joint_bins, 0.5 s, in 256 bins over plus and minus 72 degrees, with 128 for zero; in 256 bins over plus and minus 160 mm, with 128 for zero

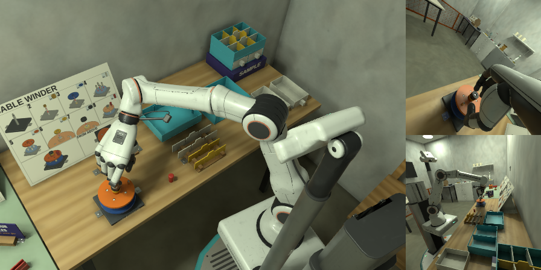R joints -36 21 88 16 97 -140, 393 443 900, -7 12 -99, -68 72 14, 24, tips 23 36 154, 23 101 159, 8 62 105, -14 57 94, -30 56 84. Torso joints 334. Base. Camera -264 582 1913, 54 -35 -77, -47 -88 7

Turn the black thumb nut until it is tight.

116 142 104 103 147 118 39 128 127 128 129 123 124 128 128 129 128 128 129 128 128 129 128 128 128 128
